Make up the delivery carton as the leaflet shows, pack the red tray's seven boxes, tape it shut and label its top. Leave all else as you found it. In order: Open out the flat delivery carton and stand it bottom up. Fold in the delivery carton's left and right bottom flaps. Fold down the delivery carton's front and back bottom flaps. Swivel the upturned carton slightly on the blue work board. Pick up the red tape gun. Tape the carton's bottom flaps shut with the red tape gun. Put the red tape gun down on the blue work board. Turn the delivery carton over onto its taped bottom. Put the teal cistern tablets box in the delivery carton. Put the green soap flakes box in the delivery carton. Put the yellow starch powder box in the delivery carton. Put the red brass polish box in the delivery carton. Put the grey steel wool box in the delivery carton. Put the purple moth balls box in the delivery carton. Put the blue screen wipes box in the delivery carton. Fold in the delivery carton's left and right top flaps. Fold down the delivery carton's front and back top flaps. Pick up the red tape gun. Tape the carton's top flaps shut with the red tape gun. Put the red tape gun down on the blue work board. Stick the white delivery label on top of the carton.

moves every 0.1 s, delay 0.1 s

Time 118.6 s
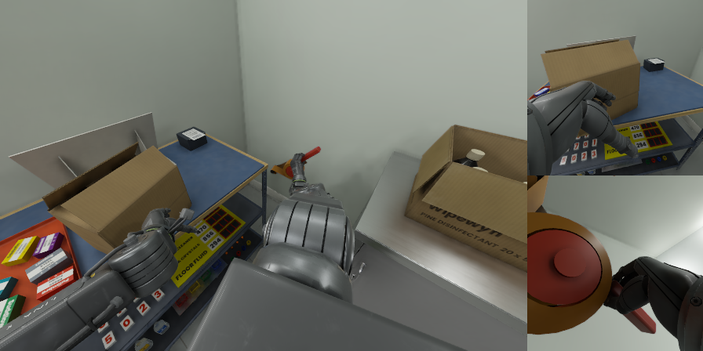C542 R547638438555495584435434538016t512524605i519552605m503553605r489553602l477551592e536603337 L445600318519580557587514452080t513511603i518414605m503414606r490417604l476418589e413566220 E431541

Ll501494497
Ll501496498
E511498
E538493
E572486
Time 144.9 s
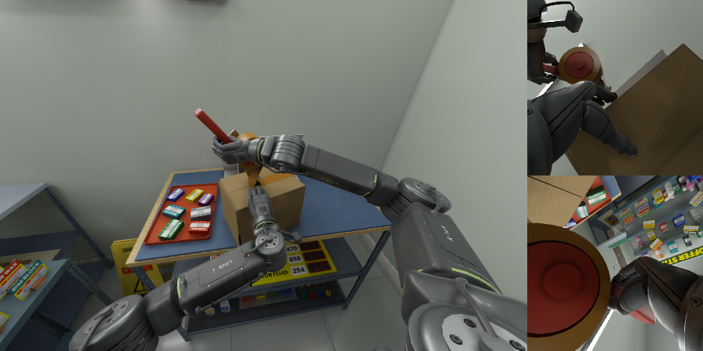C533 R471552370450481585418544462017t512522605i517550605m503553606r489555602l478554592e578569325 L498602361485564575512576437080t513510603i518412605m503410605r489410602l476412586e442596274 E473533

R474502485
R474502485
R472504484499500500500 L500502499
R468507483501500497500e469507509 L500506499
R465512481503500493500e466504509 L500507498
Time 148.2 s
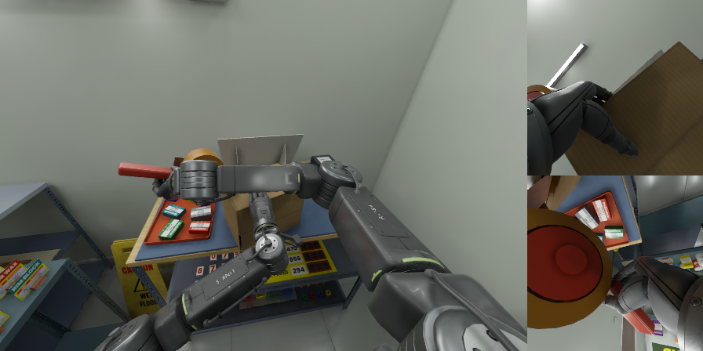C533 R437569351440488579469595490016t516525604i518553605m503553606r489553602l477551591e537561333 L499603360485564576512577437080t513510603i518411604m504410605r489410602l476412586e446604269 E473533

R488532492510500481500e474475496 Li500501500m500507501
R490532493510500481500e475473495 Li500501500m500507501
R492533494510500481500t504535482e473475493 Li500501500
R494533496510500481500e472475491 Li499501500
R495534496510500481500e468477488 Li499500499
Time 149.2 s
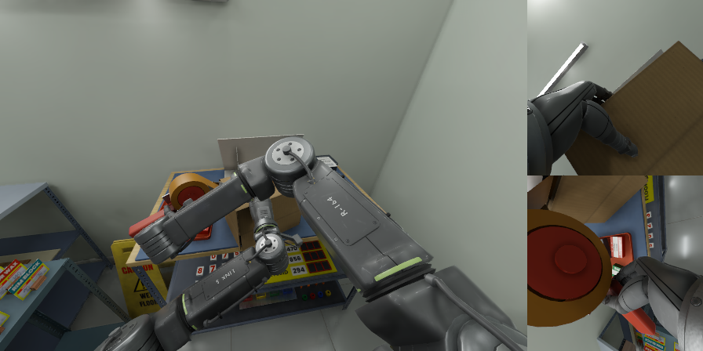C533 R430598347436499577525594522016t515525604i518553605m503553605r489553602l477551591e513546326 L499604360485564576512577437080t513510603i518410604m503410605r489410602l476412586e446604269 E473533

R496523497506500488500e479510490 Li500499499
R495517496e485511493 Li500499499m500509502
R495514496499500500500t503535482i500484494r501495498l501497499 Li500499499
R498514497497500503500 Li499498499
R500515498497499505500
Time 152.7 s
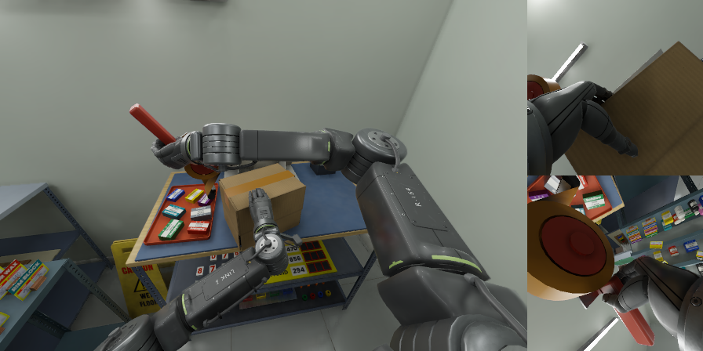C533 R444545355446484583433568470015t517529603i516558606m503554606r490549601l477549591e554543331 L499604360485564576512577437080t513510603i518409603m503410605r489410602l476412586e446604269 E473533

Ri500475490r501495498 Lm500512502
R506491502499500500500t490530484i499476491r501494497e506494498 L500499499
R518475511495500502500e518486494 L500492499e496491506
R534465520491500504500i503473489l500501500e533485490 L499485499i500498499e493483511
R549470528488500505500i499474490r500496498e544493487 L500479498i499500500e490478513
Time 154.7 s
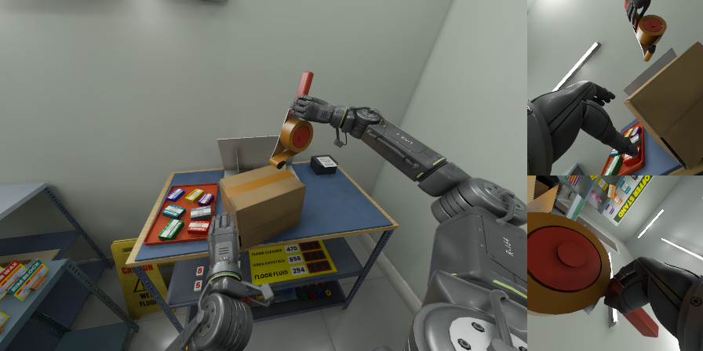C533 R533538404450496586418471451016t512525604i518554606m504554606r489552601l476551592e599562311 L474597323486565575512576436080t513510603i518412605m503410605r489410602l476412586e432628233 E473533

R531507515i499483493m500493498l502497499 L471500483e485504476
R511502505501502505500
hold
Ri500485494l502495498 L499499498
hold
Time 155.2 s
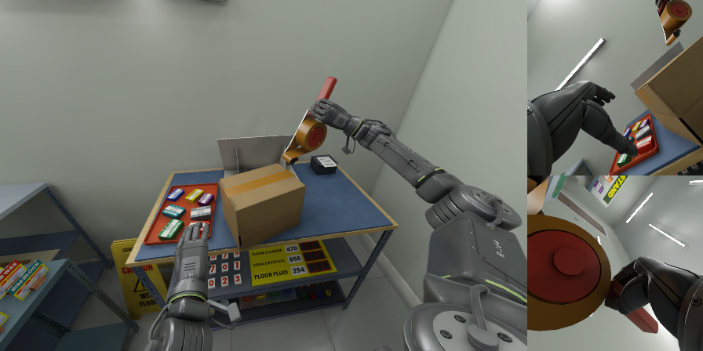C533 R544540411454487588421460453016t510524604i517553605m503553606r489553601l476552592e598564312 L465597318485565575512576437080t513510603i518412605m503410605r489410602l476412586e428629226 E473533

hold
hold
R498497496t499535483l502497499 L498500498
hold
hold
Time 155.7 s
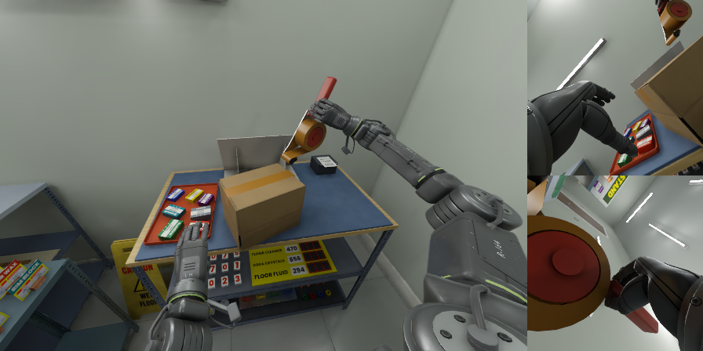C533 R544540410454487588421460453016t510524604i518553605m503553606r489553601l476552592e598564312 L465597318485565575512576437080t513510603i518412605m503410605r489410602l476412586e428629226 E473533

hold
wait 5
R499498497t500535483r501493497l501497499
hold
hold
hold
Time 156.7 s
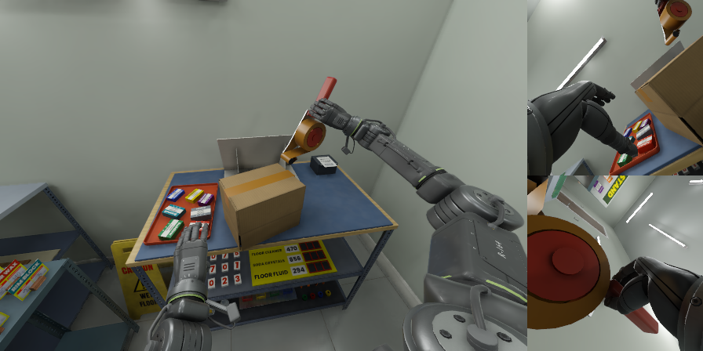C533 R544540410454487588421460453016t511524604i518553605m503553606r490552600l476552591e598564312 L465597318485565575512576437080t513510603i518412605m503410605r489410602l476412586e428629226 E473533

hold
hold
hold
hold
hold
hold
Rt501535483r501494498
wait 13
R499496498 L500498499
R499492498e498495502 L500494499e500494501
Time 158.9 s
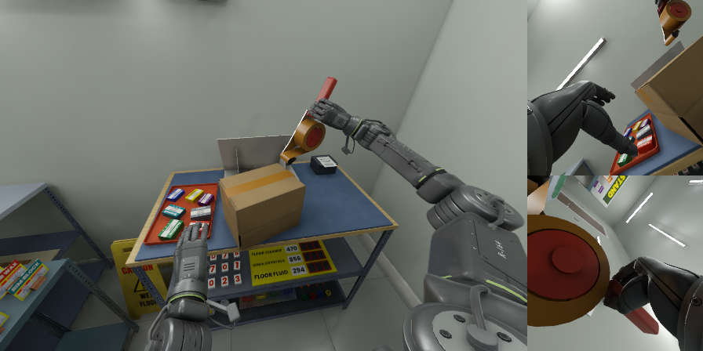C533 R544540410454488588421460453016t512524604i518553605m503553606r490552600l477552591e598564312 L465597318485565575512576437080t513510603i518412605m503410605r489410602l476412586e428629226 E473533

R499486498e498488502 L499487498e500487500
R499478497e499480501 L499479498e500480499
R499472497t502535483e498475502 L499473497e500476501
R500466497e498473502 L500467498e501473505
R500466498e498473502 L500468498e501473505
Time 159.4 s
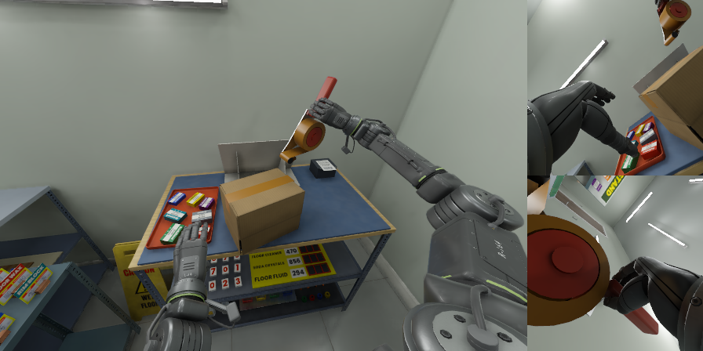C533 R544539410454487588421460453016t513524605i518553605m503553606r490552600l477551591e598564312 L464596318485565575512576437080t513510603i518412605m503410605r489410602l476412586e428629227 E473533

R499469498e498474502 L500471499e501474503
R499472498e498475502 L499474498e500475501
R499475497e499476501 L499476498e500475500
R499473497e499475501 L499475498e500475500
R499473497e498475501 L500475498e500475500
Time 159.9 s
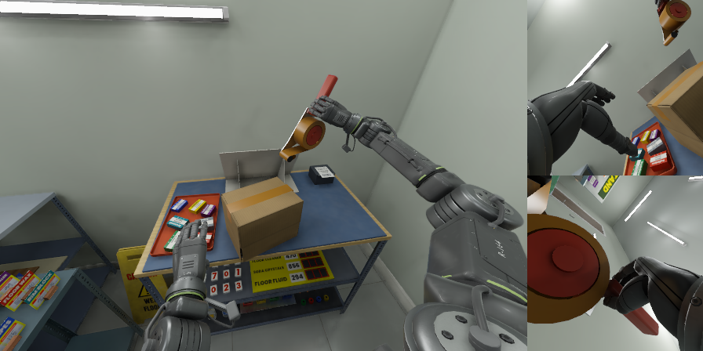C533 R544538410454488588421460453016t513524605i518553605m503553606r490552600l477551591e598564312 L464596318485565575512576437080t513510603i518412605m503410605r489410602l476412586e428629227 E473533

R500472497e498475502 L500473498e500474501
R500473498e498475502 L500474498e500474500
R499472498e498474502 L499473498e500474501
R499473497e498475502 L499474498e500475500
R499475497e499476501 L499477498e500475499
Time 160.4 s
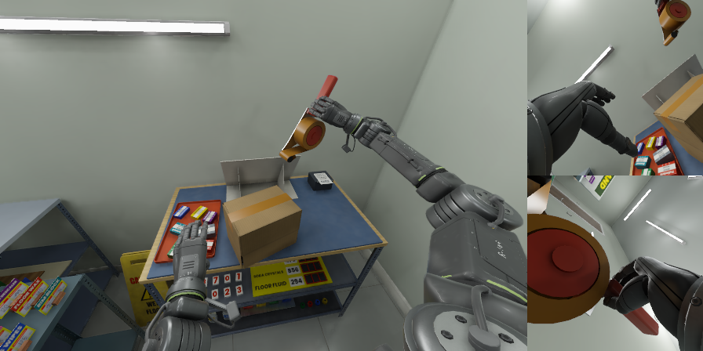C533 R544538410454487588421460453016t513524605i518553605m503553606r490552600l477551591e598564312 L464596318485565575512576437080t513510603i518412605m503410605r489410602l476412586e428629227 E473533

R499481497e499478501 L500482498e499477496
R499488497 L500489498
hold
hold
hold
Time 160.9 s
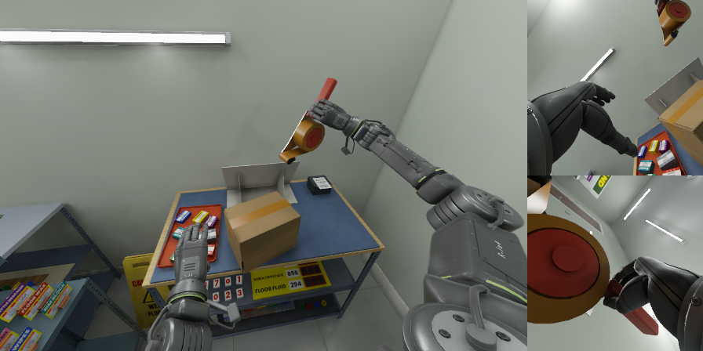C533 R543540410454488588421460453016t513524605i518553605m503553606r490552600l477551591e598565312 L465598318485565575512576437080t513510603i518412605m503410605r489410602l476412586e428629226 E473533

hold
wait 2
R500497497
B500497499
B501488496
B502476493
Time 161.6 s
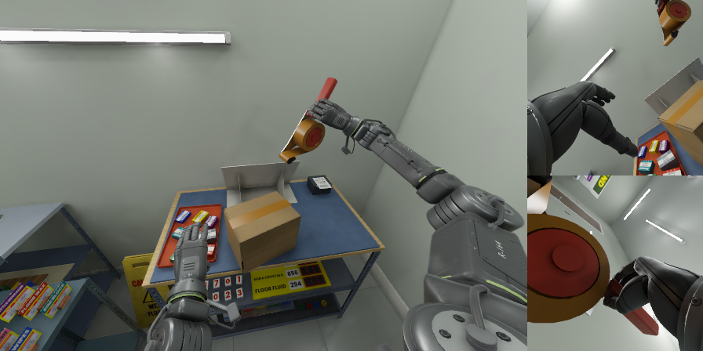C533 R544540410454488588421461453016t513524605i518553605m503553606r490552600l477551591e600565312 L465597318485565575512576437080t513510603i518412605m503410605r489410602l476412586e430629228 E473533

R504500501500500500500i499483494r500495498l502498500 B503465489
B503457486
B503452485
B503450485
B503451485
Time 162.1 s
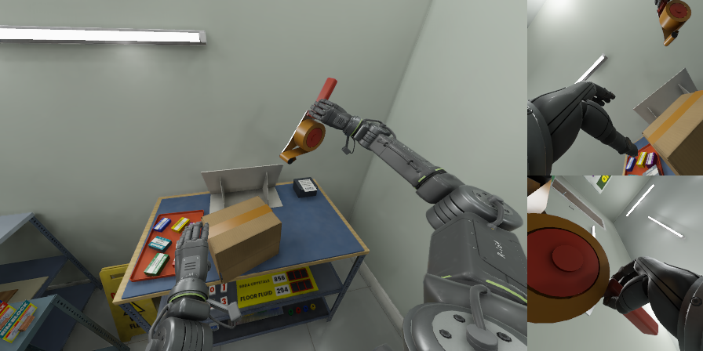C534 R544540410454488588421461453016t513524605i520553606m503553606r490552600l478551592e601564312 L465597318485565575512576436080t513510603i518412605m503410605r489410602l476412586e430629228 E473533

B503455485
R496496495 B503462487
B502471491
B502482495
hold
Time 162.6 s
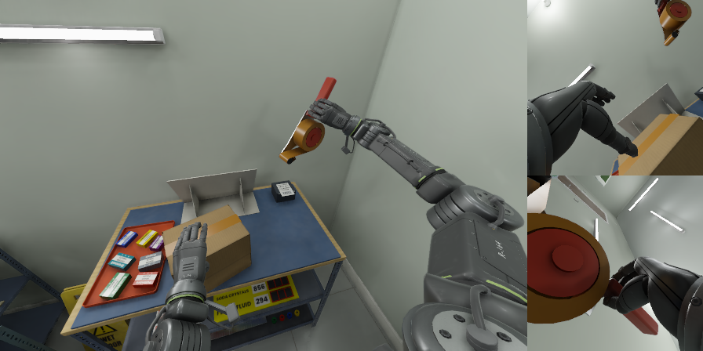C534 R543540410454488588421461453016t513524605i520553606m503553606r490552600l478551592e597564311 L464597317485565575512576436080t513510603i518412605m503410605r489410602l476412586e426629225 E473533

hold
hold
hold
hold
hold
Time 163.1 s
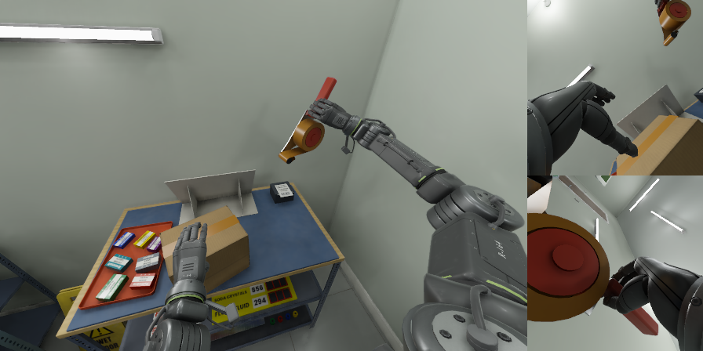C533 R544540410454488588421461453016t513524605i520553606m503553606r490552600l478551592e599564312 L465597318485565575513576437080t513510603i518412605m503410605r489410602l476412586e429629227 E473533

Ri497483493m501494498l500498499
hold
hold
hold
hold
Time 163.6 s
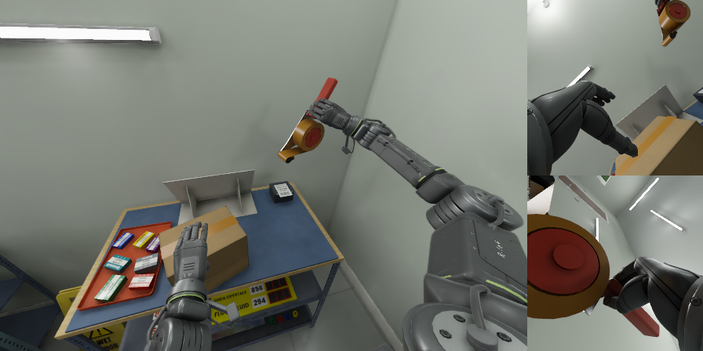C533 R543540410454488588421461453016t513525605i517553605m504553606r490552600l477551591e598564312 L464597318485565575512576437080t513510603i518412605m503410605r489410602l476412586e428629226 E473533

hold
hold
hold
hold
hold
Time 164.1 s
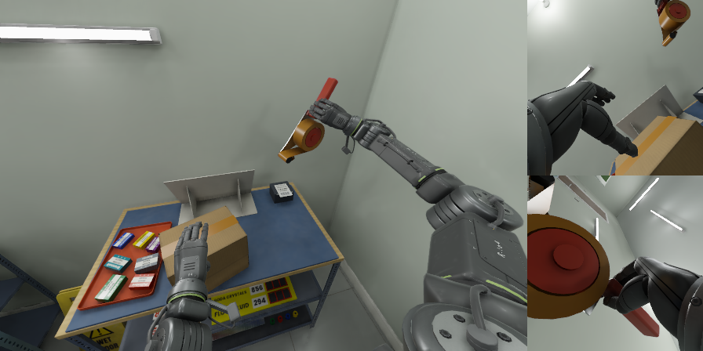C533 R543540410454488588421461453016t513525605i517553605m504553606r490552600l477551591e598564311 L465597318485565575512576437080t513510603i518412605m503410605r489410602l476412586e428629226 E473533

Ri500482493l500499500
hold
hold
hold
hold
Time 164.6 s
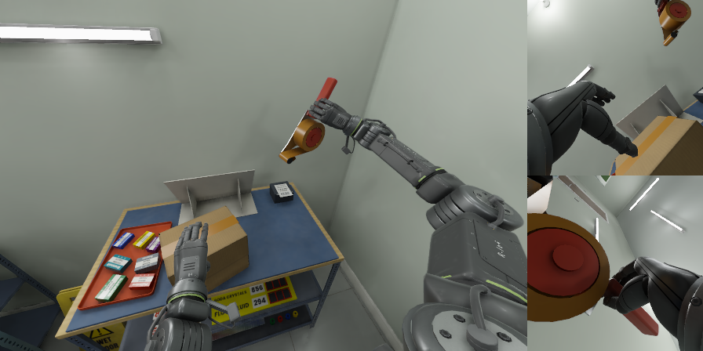C533 R544540410454488588421461453016t513524605i519553606m504553606r490552600l477551591e598564311 L465597318485565575512576437080t513510603i518412605m503410605r489410602l476412586e428629226 E473533

hold
hold
hold
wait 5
Re497507501
Re495512503
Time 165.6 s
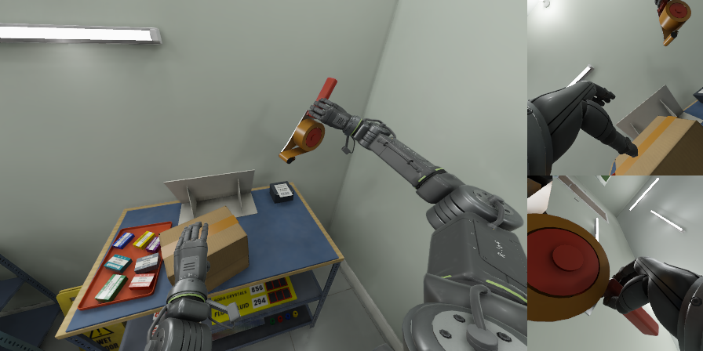C533 R544540410454487588421461453016t513524605i519553606m504553606r490552600l477551591e598565312 L465597318485565575512576437080t513510603i518412605m503410605r489410602l476412586e428629226 E473533

Re494515503
Re493515504
R500513499499498501500
R502538503496494502500
R504561506493491503500
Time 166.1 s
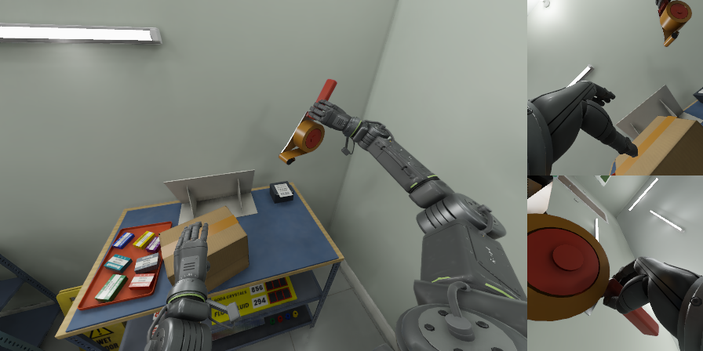C533 R544545411451489587423459451016t513524605i519553606m504553606r490552600l477551591e596572313 L465597318485565575512576437080t513510603i518412605m503410605r489410602l476412586e428629226 E473533

R504572506493492504500
R504576503494495505500
R504577499495499506500
R504576495496504506500
R503576490498509506500
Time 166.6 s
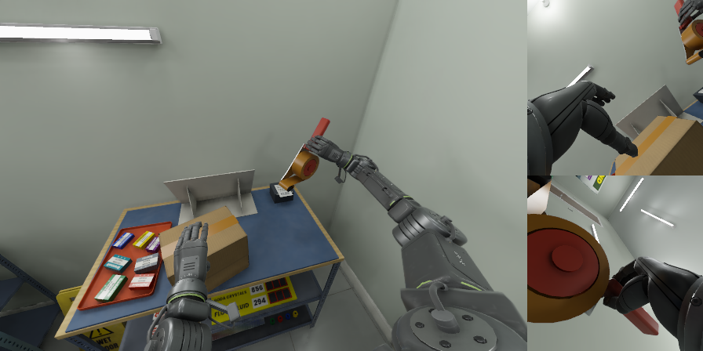C534 R546580412447492584429449451016t513524605i519553606m504553606r490552600l477551591e588585314 L465597318485565575512576437080t513510603i518412605m503410605r489410602l476412586e428629226 E473533

R504575486498514506500i498482492l501498500
R505575483497518506500
R507573481495520505500
R510572479491520503500
R513569478485520501500
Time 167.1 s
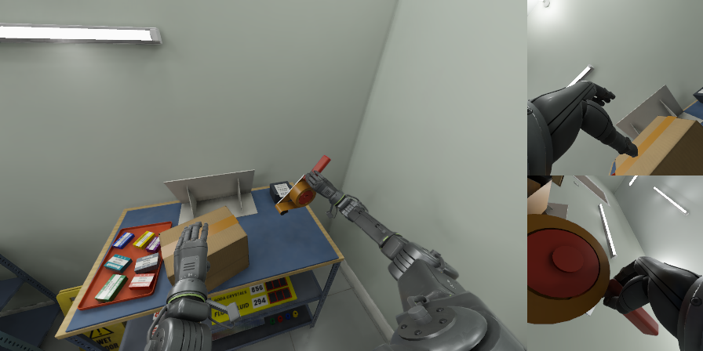C533 R550614407471494596424441474016t513524605i517553605m504553606r490552600l477551592e588604302 L465597318485565575512576437080t513510603i518412605m503410605r489410602l476412586e428629226 E473533

R517564477480518499500
R518563479478516499500
R515565482481512498500
R511559487480514498500
R507543492474521497500
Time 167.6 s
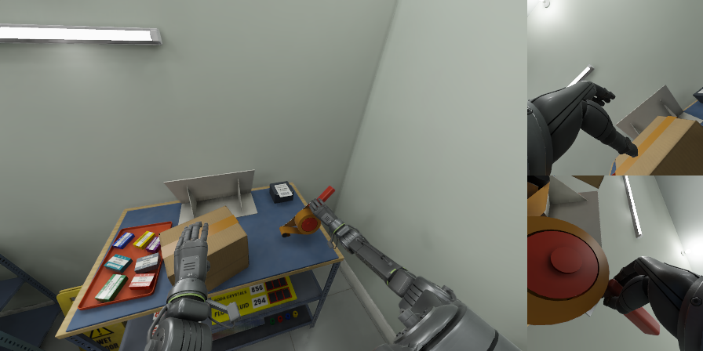C533 R557645400495524597421440511016t512524605i516553605m504553606r490552600l477551592e588613290 L465597318485565575512576437080t513510603i518412605m503410605r489410602l476412586e428629227 E473533

R506526494466527498500
R507514494461529499500
R509511495458526502500e469523491
R511516498456523505500e470511514
R513523503456519510500e480496534
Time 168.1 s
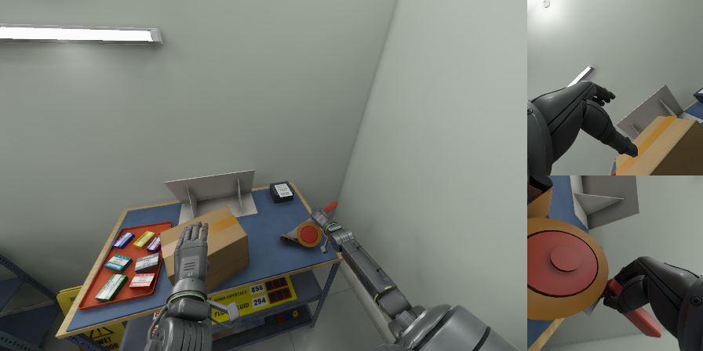C533 R562656398528568568434462565016t513524605i516553605m504553605r490551600l478550592e582622281 L465597318485564575512576437080t513510603i518412605m503410605r489410602l476412586e428629227 E473533

R513531506458515514500
R511537506462509518500
R510541505467505520500
R506534502476502519500
R502519500487501512500t499534483i501480492m500493497r500497499l499500500
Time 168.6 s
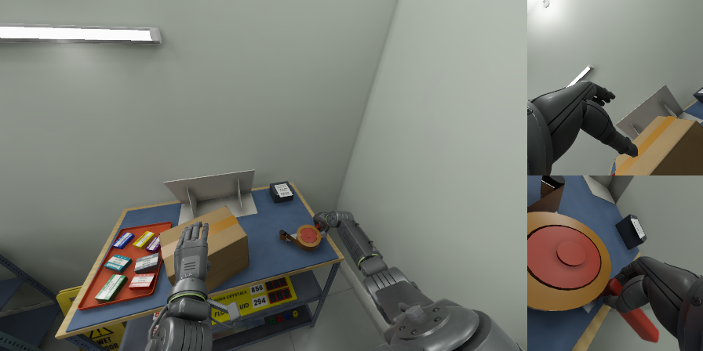C533 R567676399511599508452498588016t514525604i516554605m504553606r490551600l478550591e572613304 L465597318485565575512576437080t513510603i518412605m503410605r489410602l476412586e428629226 E473533

Rm500493497l498499500
hold
R500500497
hold
hold
Rt498533484i498481493l500498499
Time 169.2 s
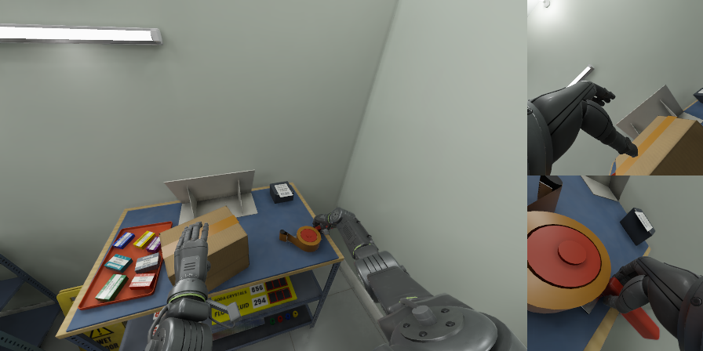C533 R568678399507600504453500588016t514525604i518555606m504554606r489552600l477550591e571610308 L465597318485565575512576437080t513510603i518412605m503410605r489410602l476412586e428629227 E473533

Rt498524490i499486495m500495498r500497499l500499500
Rt499507498i500496499m500499500r500499500
Rt500499500i501500500m500501500r500501500l500501500
Rt500499500i500501500m500501500r500501500l500501500
Rt500499500i500502500m500502500r500502500l499502500
Rt500498500i500502500m500503500r500503500l499503500
Rt499493500i500506500m500506500r500507501l500507500
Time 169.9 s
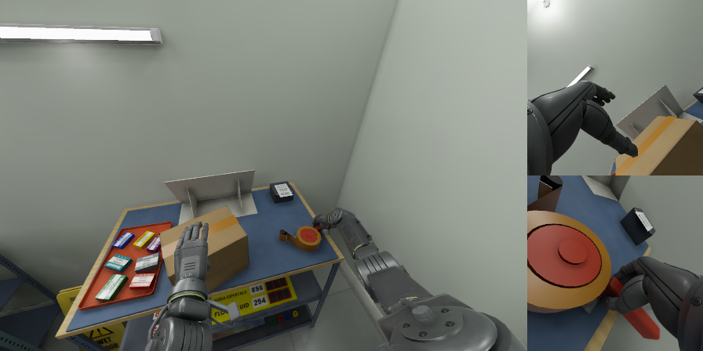C533 R568678399507600504452500588022t514523605i519557606m504556606r489554600l477553592e571611307 L465597318485565575512576437080t513510603i518412605m503410605r489410602l476412586e428629227 E473533

Rt499489500i500510500m500509500r500512501l500514500
Rt499492500i499507500
Rt499496500i499502500r500505501
hold
hold
hold
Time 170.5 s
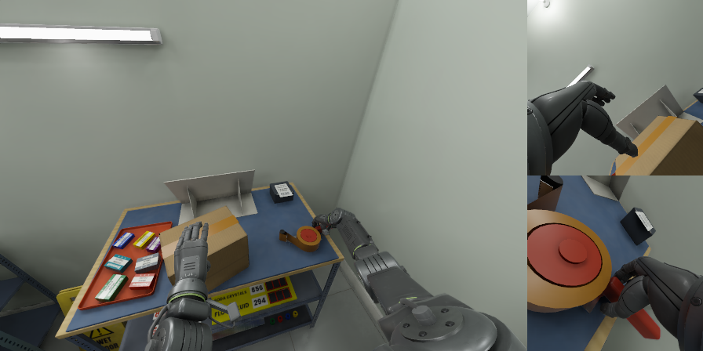C533 R568678399507600504452500588038t513514605i518564606m504565606r489565602l477567592e571611307 L465597318485565575512576437080t513510603i518412605m503410605r489410602l476412586e428629227 E473533

Rt500501500
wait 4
R500496498
R499487498
R499475498
R498459498
R498453497
R498464497
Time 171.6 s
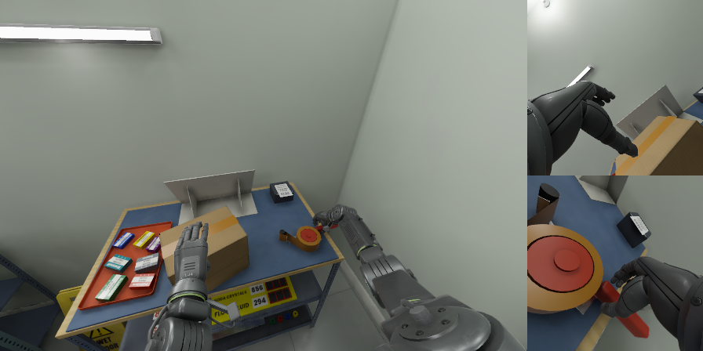C533 R567668398508600504453500588038t513514605i518564606m504565606r489565602l477567592e577611303 L465597318485565575512576437080t513510603i518412605m503410605r489410602l476412586e428629227 E473533

hold
hold
hold
hold
hold
